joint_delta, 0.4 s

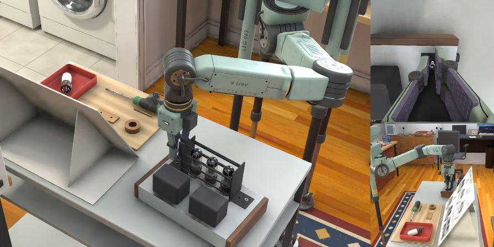R joints -41 102 78 97 76 100 42, 727 -79 86, 0 0 -100, -99 17 0, 8. Torso joints 608. Base. Camera 1632 356 1037, -69 -32 -65, -45 89 4

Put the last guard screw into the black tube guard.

R496490509514512486499498 B500500500
